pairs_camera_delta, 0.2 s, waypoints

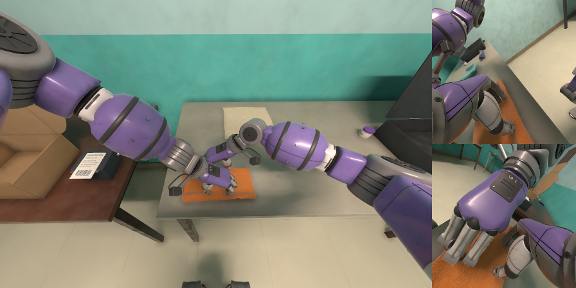R 2 101 555, -1 66 75, -100 -1 -1, 52, tips 15 13 124, 21 80 126, 4 80 125, -12 81 121. L 9 166 498, 1 66 75, -100 1 1, 52, tips 15 -13 124, 21 -80 125, 4 -81 125, -13 -80 122. Base. Head 0 49. Camera 519, 0 -66 -75

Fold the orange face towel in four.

R: position x=+0 y=+11 z=+11 rotation rx=+0.2 ry=+0.1 rz=+0.2 grip=-1 index index_x=+0 index_y=+0 index_z=+0 middle middle_x=+0 middle_y=+0 middle_z=+0 ring ring_x=+0 ring_y=+0 ring_z=+0 | L: position x=+0 y=+11 z=+12 rotation rx=+0.3 ry=-0.4 rz=-0.3 grip=+1 thumb thumb_x=+0 thumb_y=+0 thumb_z=+0 index index_x=+0 index_y=+0 index_z=+0 ring ring_x=+0 ring_y=+0 ring_z=+0 | base forward=+0 left=+0 turn_left=+0.0
